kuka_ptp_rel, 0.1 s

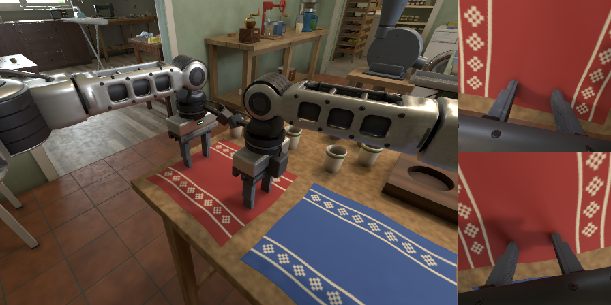R joints 93 7 -91 79 93 -90 12, 456 28 793, 0 0 -100, 86 -50 0, 50. L joints 93 31 -92 70 93 -90 -82, 552 192 793, 0 0 -100, -86 51 0, 50. Torso joints 234. Base. Head 12 35. Camera 126 18 1124, 80 17 -57, 21 -98 0

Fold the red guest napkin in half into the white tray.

R: PTP_REL {A1 -0.12, A2 0.13, A3 -0.06, A4 0.03, A5 -0.08, A6 0.08, A7 -0.11}
L: PTP_REL {A1 -0.24, A2 -0.15, A3 -0.03, A4 -0.37, A5 -0.12, A6 0.19, A7 -0.21}
